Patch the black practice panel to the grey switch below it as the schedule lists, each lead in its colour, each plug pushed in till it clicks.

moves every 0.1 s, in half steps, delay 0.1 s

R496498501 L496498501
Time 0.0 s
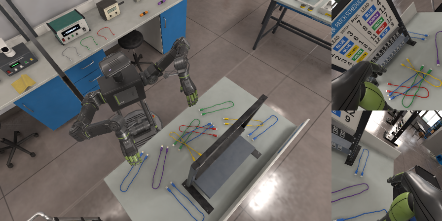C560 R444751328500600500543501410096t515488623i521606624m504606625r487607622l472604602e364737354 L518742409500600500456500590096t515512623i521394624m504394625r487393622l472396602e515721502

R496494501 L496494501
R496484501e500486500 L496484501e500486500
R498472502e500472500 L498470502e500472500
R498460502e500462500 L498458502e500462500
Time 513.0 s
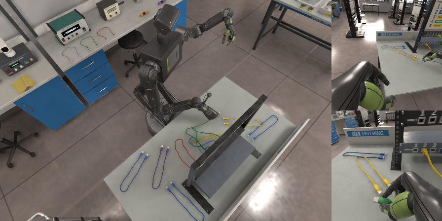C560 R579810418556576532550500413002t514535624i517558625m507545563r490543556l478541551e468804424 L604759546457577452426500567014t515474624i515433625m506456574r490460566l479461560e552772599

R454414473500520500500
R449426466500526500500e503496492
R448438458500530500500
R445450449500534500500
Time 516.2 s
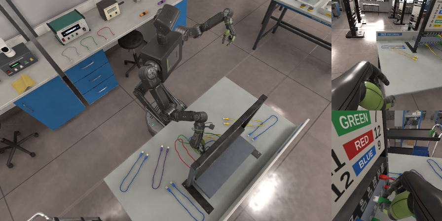C560 R541781334543577452426500433002t516535624i517558625m507545563r490543556l478541551e489791410 L604759546457577452426500567014t515474624i515433625m506456574r490460566l479461560e552772599

hold
hold
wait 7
R497494491
R496490485
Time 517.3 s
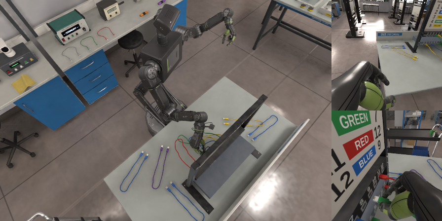C560 R541781334543577453426500433002t516535624i517558625m507545563r490543556l478541551e489791409 L604759546457577452426500567014t515474624i515433625m506456574r490460566l479461560e552772599

R498492484
R500496488
R499496494
R498496498
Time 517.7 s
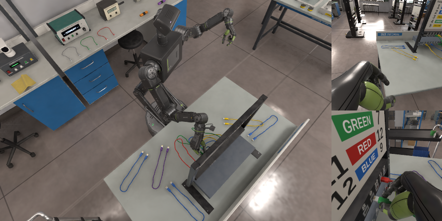C560 R542780331543577453426500433002t516535624i517558625m507545563r490543556l478541551e489789408 L604759546457577452426500567014t515474624i515433625m506456574r490460566l479461560e552772599

hold
hold
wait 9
R498498498
R501498496
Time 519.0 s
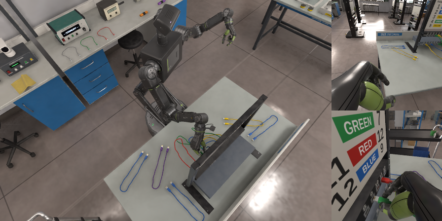C560 R542780331543577452426500433002t516535624i517558625m507545563r490543556l478541551e490789408 L604759546457577452426500567014t515474624i515433625m506456574r490460566l479461560e552772599

R501498494
R501498494
R501498496
hold
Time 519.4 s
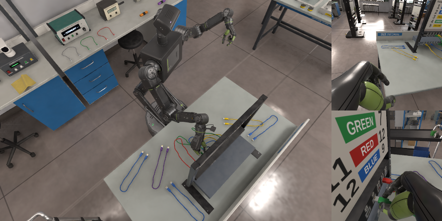C560 R543780330543577453426500433002t516535624i517558625m507545563r490543556l478541551e490788407 L604759546457577452426500567014t515474624i515433625m506456574r490460566l479461560e552772599

hold
R498498498
R501498496
R503498496
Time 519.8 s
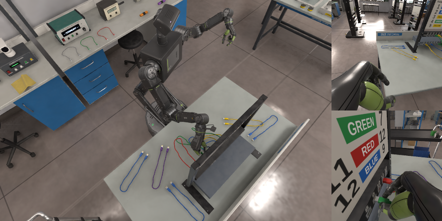C560 R543780330543577453426500433002t516535624i517558625m507545563r490543556l478541551e490788407 L604759546457577452426500567014t515474624i515433625m506456574r490460566l479461560e552772599

R505500495
R505500495
R505500495
hold
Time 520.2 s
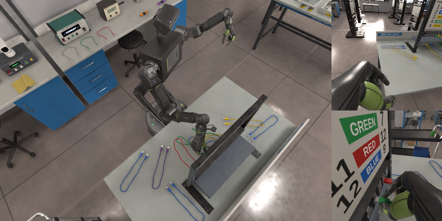C560 R543780329543577452426500433002t515535624i517558625m507545563r490543556l478541551e491788407 L604759547457577452426500567014t515474624i515433625m506456574r490460566l479461560e552772599

R503500496
hold
hold
hold
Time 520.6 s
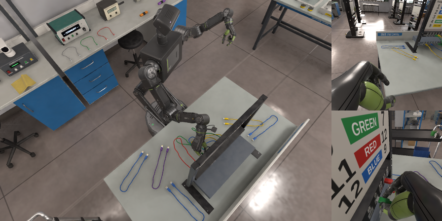C560 R544780329543577452426500433002t515535624i517558625m507545563r490543556l478541551e491788407 L604759546457577452426500567014t515474624i515433625m506456574r490460566l479461560e552772599

hold
hold
R509500497t504521492i503480492
R516500498t505531486i505470485e507492495
R521500497t505532485i505469484
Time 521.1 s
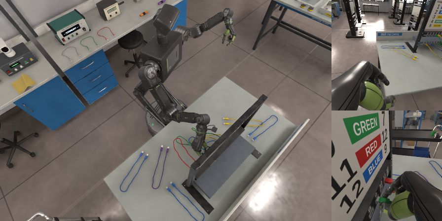C560 R544779329543577452425500433001t516537624i517559626m507545563r490543556l478541551e492787407 L604759547457577452426500567014t515474624i515433625m506456574r490460566l479461560e552772599

R521502493i505467482
R522504491i507467483
R524504491
R524504491t505530485
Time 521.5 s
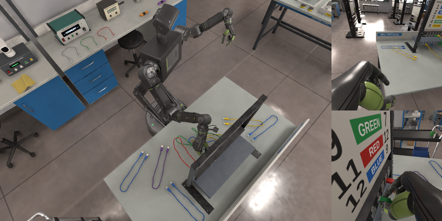C560 R546779328542577452425500434000t515538623i515560626m507545563r490543556l478541551e493786406 L603759547457577452426500567014t515474624i515433625m506456574r490460566l479461560e552772599

R519504493
R519504495
hold
hold
R509504497
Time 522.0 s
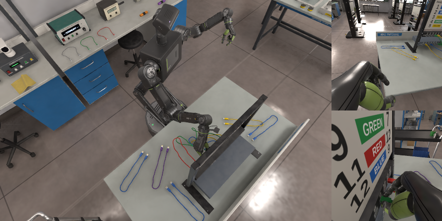C560 R546779328542577452425500434000t513539623i515562626m507545563r490543556l478541551e494785406 L603759547457577452426500567014t515474624i515433625m506456574r490460566l479461560e552772599

R502504498
R496504499
R492502501
R492502501
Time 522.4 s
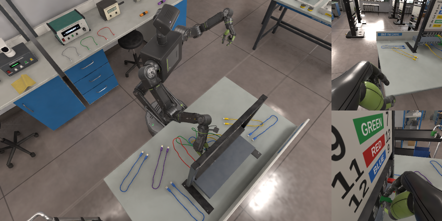C560 R546779328543577452426500433000t514539623i515561626m507545563r490543556l478541551e492787406 L604759547457577452426500567014t515474624i515433625m506456574r490460566l479461560e552772599

hold
hold
R496500497
R499500496t502523490i505474489
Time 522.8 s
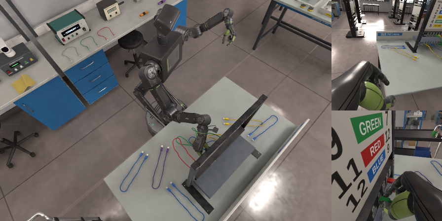C560 R545780328543577452426500433000t515538623i515560626m507545563r490543556l478541551e492787406 L604759546457577452426500567014t515474624i515433625m506456574r490460566l479461560e552772599

Rt501508497i502491497
Rt500499500i500501500
Rt501497500i500503500
Rt500497500i499505500
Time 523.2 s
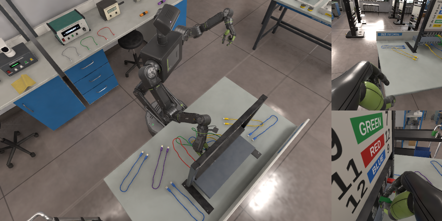C560 R545780328543577452426500433003t514536624i516561626m507545563r490543556l478541551e492786406 L604759547457577452426500567014t515474624i515433625m506456574r490460566l479461560e552772599

hold
Ri499502500
hold
hold
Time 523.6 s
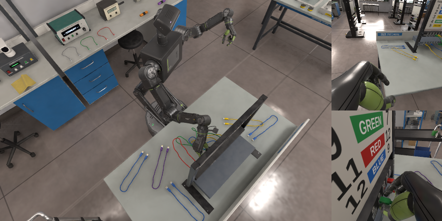C560 R545780328543577453426500433007t515533624i515565626m507545563r490543556l478541551e492787406 L604759546457577452426500567014t515474624i515433625m506456574r490460566l479461560e552772599

hold
R496492501
R491486507t500495500i500503500m500500502r500499502l500500502
R483474516t500494501m500498506r500497503l500499504
R474466524t500494501i500502500m500499504r500498506l500499503
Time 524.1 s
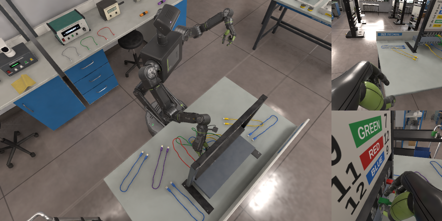C560 R544777330543577452426500433011t514530624i515568626m507545565r490542558l478541553e492787406 L604759546457577452426500567014t515474624i515433625m506456574r490460566l479461560e552772599

R460460538m500499507r500499504l501498505
R450458551i500499499r500500503
R445460558m500500505r500500502l501499504e498518524
R447464557r500500502
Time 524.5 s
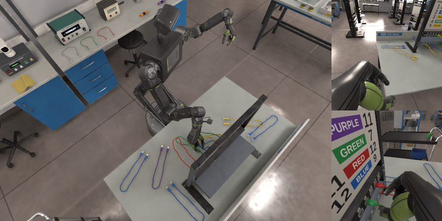C560 R534768340543576452426500433014t514527624i515568625m507544572r490540562l478539558e490790409 L604759546457577452426500567014t515474624i515433625m506456574r490460566l479461560e552772599

R459474544m500500502r500500502
R474484526r500500502
R486494510r500500502
hold
